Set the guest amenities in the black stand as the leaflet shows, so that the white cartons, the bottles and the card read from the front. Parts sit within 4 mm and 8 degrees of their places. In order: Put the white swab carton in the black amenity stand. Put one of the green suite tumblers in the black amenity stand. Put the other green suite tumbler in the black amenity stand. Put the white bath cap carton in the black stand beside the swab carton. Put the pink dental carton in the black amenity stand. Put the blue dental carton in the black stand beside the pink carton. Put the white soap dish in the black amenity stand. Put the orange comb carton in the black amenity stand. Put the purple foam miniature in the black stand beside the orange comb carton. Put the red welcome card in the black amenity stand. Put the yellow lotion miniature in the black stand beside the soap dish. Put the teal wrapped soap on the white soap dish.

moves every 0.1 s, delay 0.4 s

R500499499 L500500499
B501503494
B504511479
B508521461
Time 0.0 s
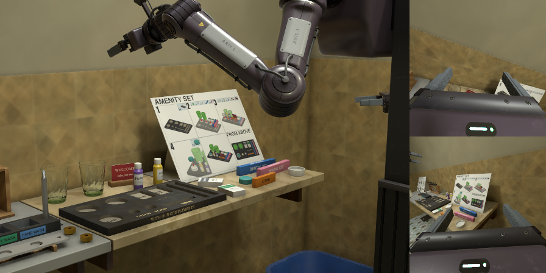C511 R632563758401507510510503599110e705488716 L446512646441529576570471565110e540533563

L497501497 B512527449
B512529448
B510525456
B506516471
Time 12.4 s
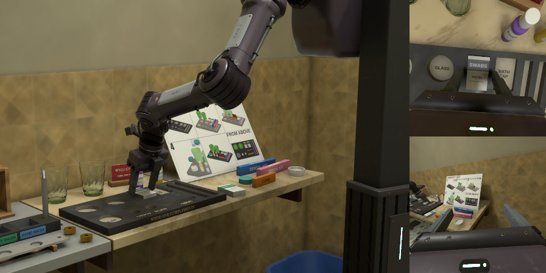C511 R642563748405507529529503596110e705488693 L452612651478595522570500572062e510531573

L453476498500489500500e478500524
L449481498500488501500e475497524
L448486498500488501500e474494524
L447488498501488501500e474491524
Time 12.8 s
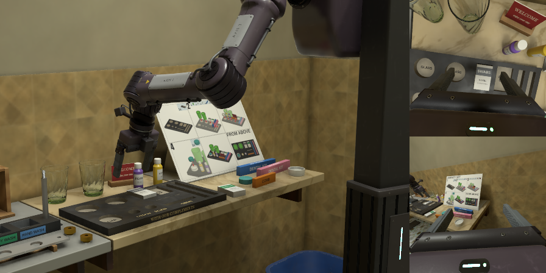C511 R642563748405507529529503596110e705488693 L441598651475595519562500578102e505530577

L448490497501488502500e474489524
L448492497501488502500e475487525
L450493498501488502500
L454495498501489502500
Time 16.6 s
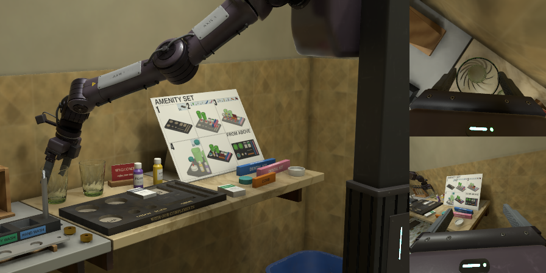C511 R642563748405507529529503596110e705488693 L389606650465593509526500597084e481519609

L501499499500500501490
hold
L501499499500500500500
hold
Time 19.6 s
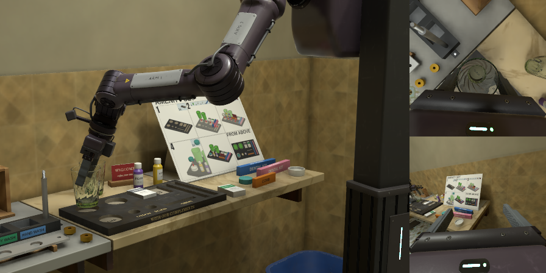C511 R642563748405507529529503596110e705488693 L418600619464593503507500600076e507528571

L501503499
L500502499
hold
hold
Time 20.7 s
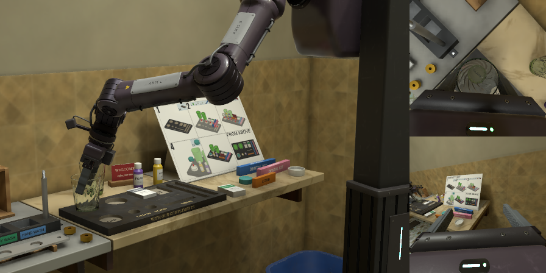C511 R642563748405507529529503596110e705488693 L418604619464593503507500600076e506528571

hold
hold
hold
hold
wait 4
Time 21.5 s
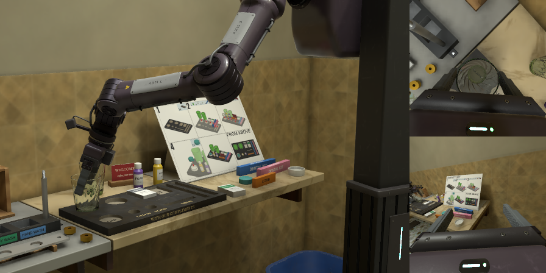C511 R642563748405507529529503596110e705488693 L418604618464593503507500600092e506528571

L500491499500500500510
L500482500e502501501
L500473502500501500500e501502503
L500468508500502500500
L498473525500505500500
L496482542500509499500
L494490550500510499500
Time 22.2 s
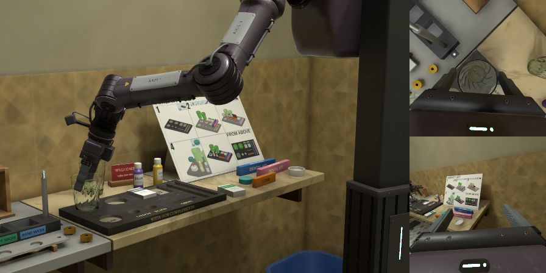C511 R642563748405507529529503596110e705488693 L418599619464593503507500600092e507528572

L494494551500511499500e478501532
L495496551500511499500e481501533
L496497551500511499500e482499533
L496499547500510500500e484497531
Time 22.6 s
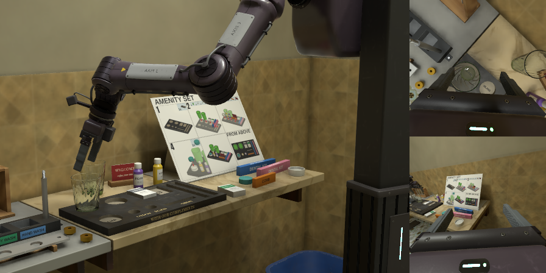C511 R642563748405507529529503596110e705488693 L417588632465593506517500599102e499528580

L496501543500509500500e487497528
L497505533501507500500
L498508523501505500500
L500506511
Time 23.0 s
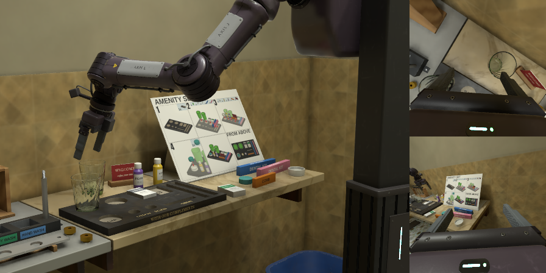C511 R642563748405507529529503596110e705488693 L414588657468594511535501594102e491528594

hold
hold
hold
L500507499500501500490
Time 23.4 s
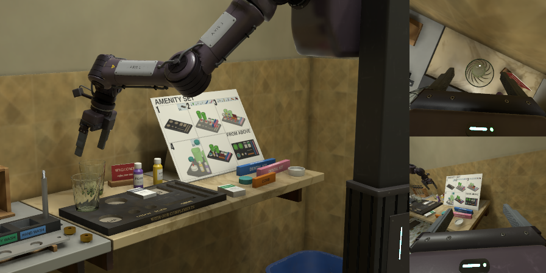C511 R642563748405507529529503596110e705488693 L413590669469594514542500591102e488527601

L500515499
L500520498501500500500
L500523498
L500522499
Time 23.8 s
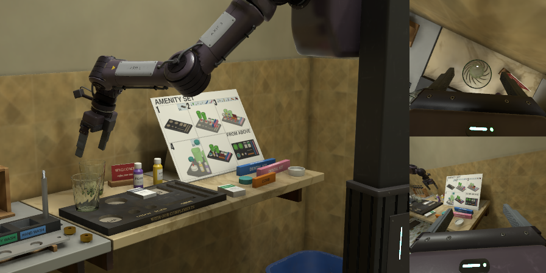C511 R642563748405507529529503596110e705488693 L413591669469594514542500591102e488527601

L501519499
L501514499
L501510499
hold
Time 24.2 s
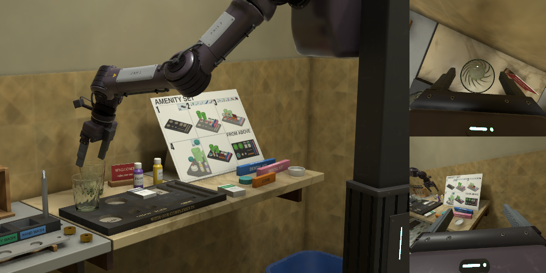C511 R642563748405507529529503596110e705488693 L413601668469594515542500591092e488527601

hold
L500499499
hold
L500500499500500500460
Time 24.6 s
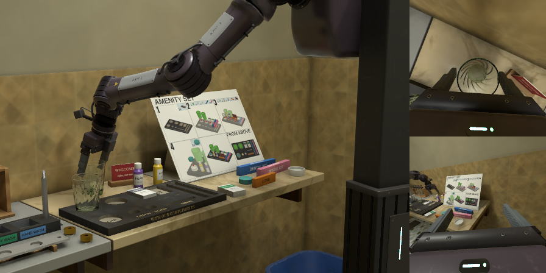C511 R642563748405507529529503596110e705488693 L413606668469594515542500591092e488527602

L500500500500500500460
L501499500500500500460
L501499499
hold
L500499499500500500460
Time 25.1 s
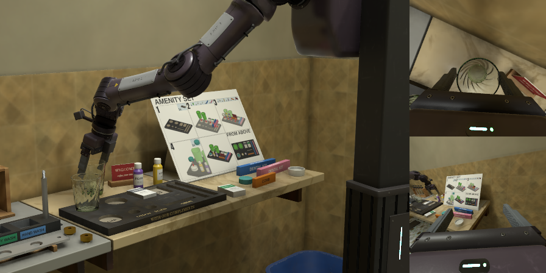C511 R642563748405507529529503596110e705488693 L413606668469594515542500591092e488527602

L500499499500500500490
L500499499500500500490
L500499499500500500490
hold
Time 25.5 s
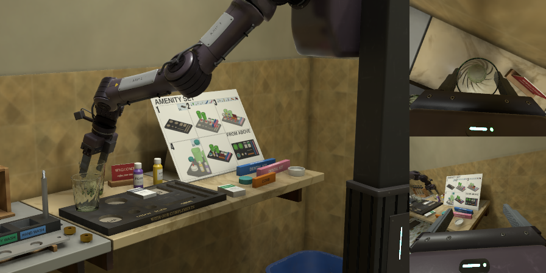C511 R642563748405507529529503596110e705488693 L413606668469594515542500591075e488527602

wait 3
L501493499
L502487496
L507483488500498500500e506503487
L514482478500496500500e512506478
L521484469500495500500e516506470
L526488463500494500500e520505466
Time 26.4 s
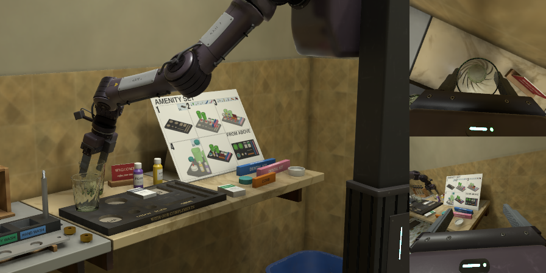C511 R642563748405507529529503596110e705488693 L413604668469594515542500591075e488527601

L528492460500493500500e523504465
L528494459500493500500e525502466
L525497462500494500500e524500470
L522501468500495500500e522499476
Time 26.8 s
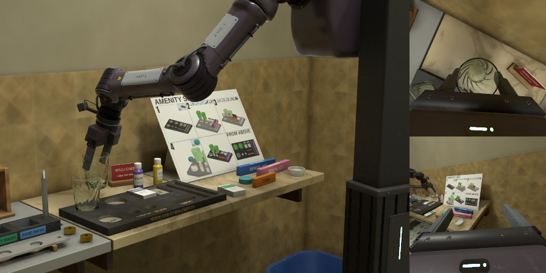C511 R642563748405507529529503596110e705488693 L420598658468594513537500593075e496530588

L516505477500496500500
L510508485500497500500
L504505492
hold
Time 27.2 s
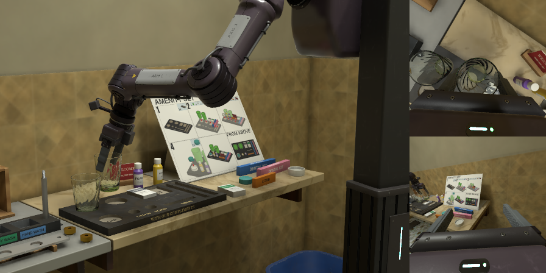C511 R642563748405507529529503596110e705488693 L432596640467594510527500596075e507530574

hold
hold
L501502499
L501505500
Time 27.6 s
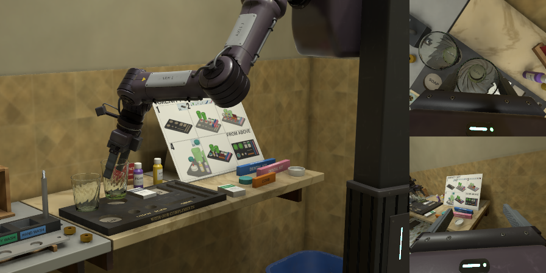C511 R642563748405507529529503596110e705488693 L435598636466594509524500597075e509529571

L501507500
L500508499
L500507499
L500506499
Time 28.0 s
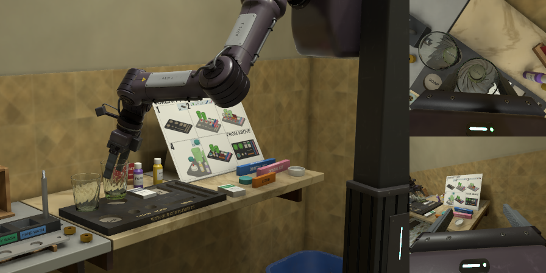C511 R642563748405507529529503596110e705488693 L435599636466594509524500597075e509529571

L500504499
L500503499
hold
L501500499
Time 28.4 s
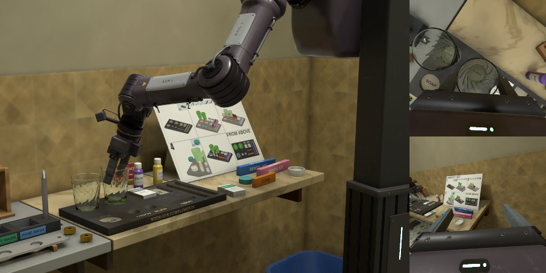C511 R642563748405507529529503596110e705488693 L435603636467594509525500597075e509529571

hold
hold
L501500499500500500510
hold
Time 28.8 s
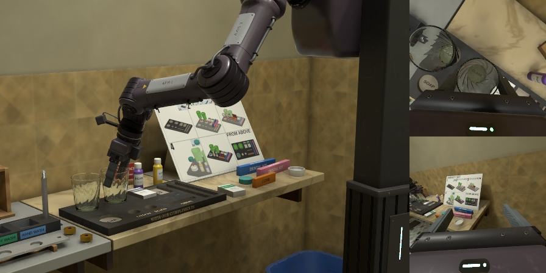C511 R642563748405507529529503596110e705488693 L435604636466594509524500597075e509529571

hold
hold
hold
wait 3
L500490499
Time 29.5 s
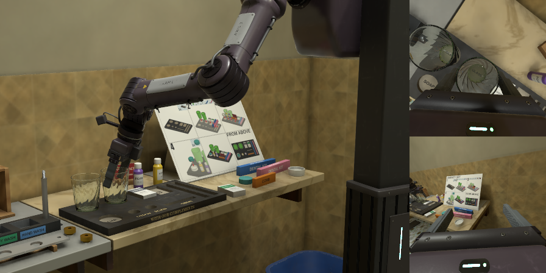C511 R642563748405507529529503596110e705488693 L435604636466594508525500597085e509529571

L501479500
L505470501500501500500e504504503
L511466504500503500500e506507506
L527475511499506499500
L543489518499510498500
L551501521499512498500
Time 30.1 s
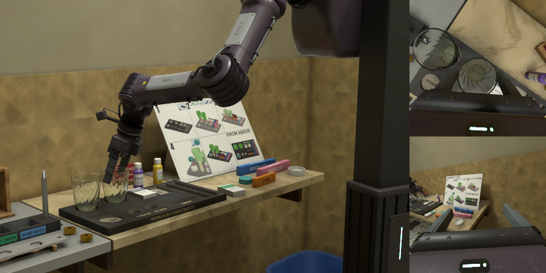C511 R642563748405507529529503596110e705488693 L436596637466594509525500597085e510529571

L551507521499512499500e515502495
L551510521499512499500e514502495
L551511520499512498500e509499493
L550513520500512498500e503495492
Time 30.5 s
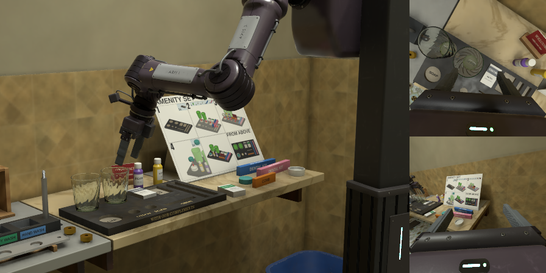C511 R642563748405507529529503596110e705488693 L449590643469594511536501593085e514531570

L550514521500512499500e497493492
L550514521500512499500e490493495
L549514521501512499500e484493499
L549515521501512499500
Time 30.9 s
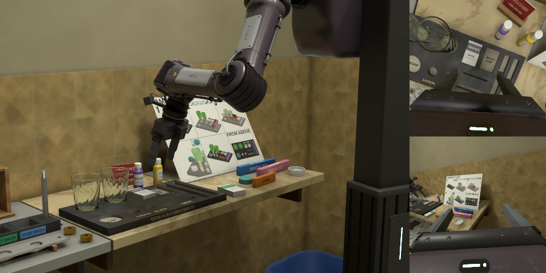C511 R642563748405507529529503596110e705488693 L475595653473595515554501584085e519531567

L549516520500512499500
L546516518501511500500
L542516516501510500500
L533516512501508499500
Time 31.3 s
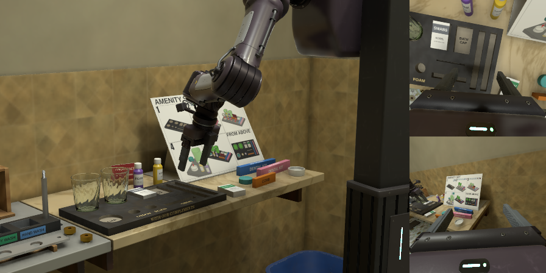C511 R642563748405507529529503596110e705488693 L494601662477595519567501575085e512528567

L523515509501506499500
L512509504
L504502500500501500500
hold
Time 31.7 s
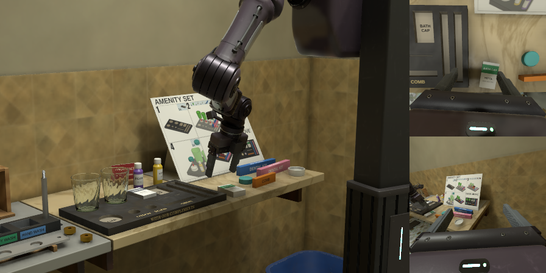C511 R642563749405507529529503596110e705488693 L514608670480595523578501563085e503528575

hold
hold
hold
L500506499500500500475e503502500
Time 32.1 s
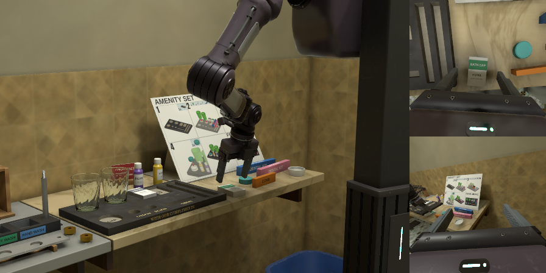C511 R642563748405507529529503596110e705488693 L518611672481595524580501560085e502529578

L500513499
L500515499
L499514499
L499512499
L499508499
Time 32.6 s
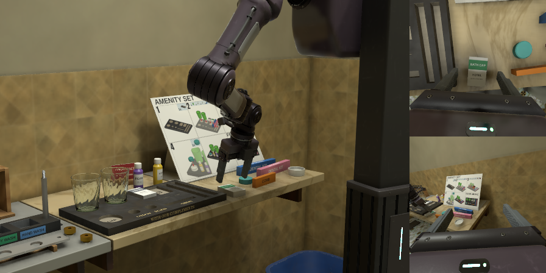C511 R642563748405507529529503596110e705488693 L518613672481595523580501560085e503530578

L500504498
hold
hold
hold
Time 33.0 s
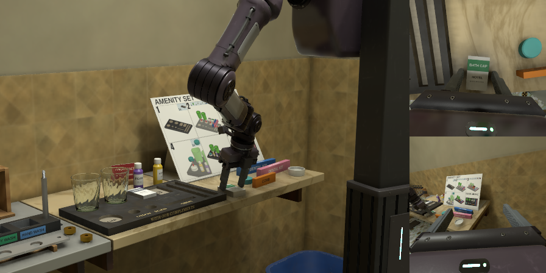C511 R642563748405507529529503596110e705488693 L518619672481595524580501560060e502531580

hold
hold
L499500499
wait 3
L500499499501500499497
L500499499501500499496
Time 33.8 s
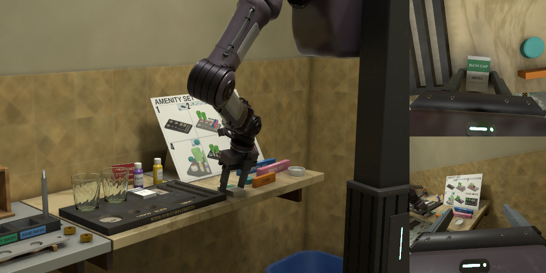C511 R642563748405507529529503596110e705488693 L518620672481595524580501560060e502531580

L500500498500500500500
hold
L499500499500500500497
hold
L500500499500500500497
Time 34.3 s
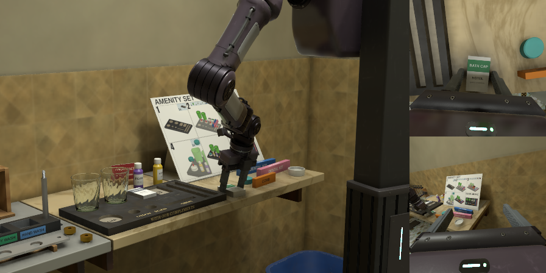C511 R642563748405507529529503596110e705488693 L518620672482595524580500560056e502530580

hold
L500499499500500500497
hold
L500500499500500500497
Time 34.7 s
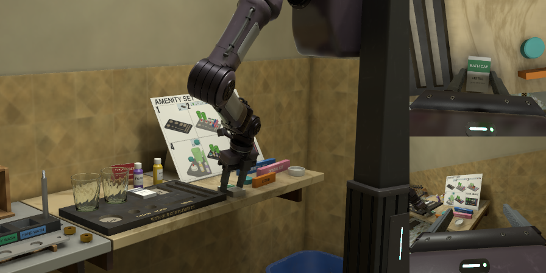C511 R642563748405507529529503596110e705488693 L518620672482595524580500560050e502530580

hold
hold
hold
L499492499
L496485498
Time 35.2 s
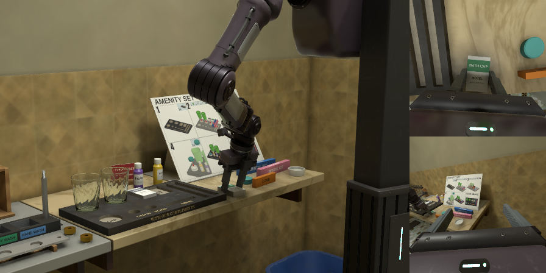C511 R642563748405507529529503596110e705488693 L518620672482595524580500560047e502531580

L487480496500499500500
L476478495500498500500
L462481493500497500500e510497485
L452487491500496500500
L448493490500495499500
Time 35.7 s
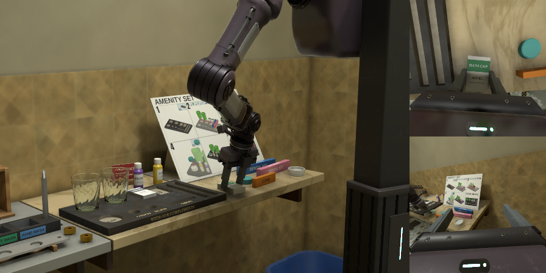C511 R642563748405507529529503596110e705488693 L517615672482595524580500560047e502529578

L446497491500495500500
L446499491500496500500e496498501
L447500491500496500500e494498503
L452502491501496500500e492498505
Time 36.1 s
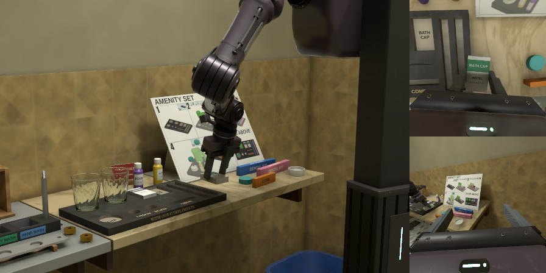C511 R642563748404507529529503596110e705488693 L499608669481595523577500564047e505528572

L457504492501496500500
L469507494500497500500
L479508496
L490506497
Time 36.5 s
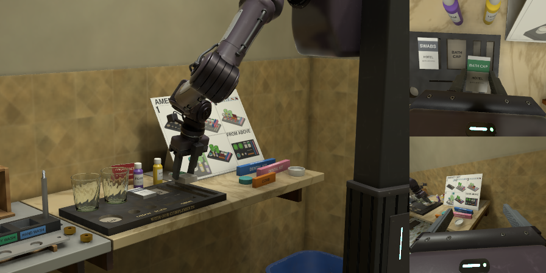C511 R642563748405507529529503596110e705488693 L476608665480596522572500569047e502527573

hold
hold
hold
hold
